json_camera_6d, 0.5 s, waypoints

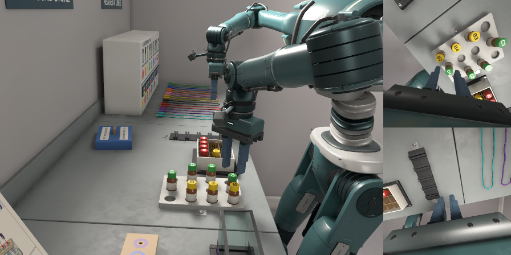R 78 -114 1236, -4 94 33, 2 -33 95, 13. L 97 87 799, -5 94 33, -69 -27 67, 34. Base. Camera 426, 5 -95 -32
{"right": {"position": [0.078, -0.114, 1.236], "rotation": [-0.999, -0.049, 0.009, 0.025, -0.326, 0.945], "gripper": 0.013}, "left": {"position": [0.097, 0.087, 0.799], "rotation": [-0.719, 0.194, -0.667, -0.693, -0.265, 0.670], "gripper": 0.034}, "base": [0.000, 0.000, 0.000]}

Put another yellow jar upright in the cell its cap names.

{"right": {"position": [0.078, -0.114, 1.236], "rotation": [-0.999, -0.049, 0.010, 0.025, -0.326, 0.945], "gripper": 0.013}, "left": {"position": [0.100, 0.102, 0.773], "rotation": [-0.719, 0.191, -0.668, -0.694, -0.259, 0.672], "gripper": 0.034}, "base": [0.000, 0.000, 0.000]}
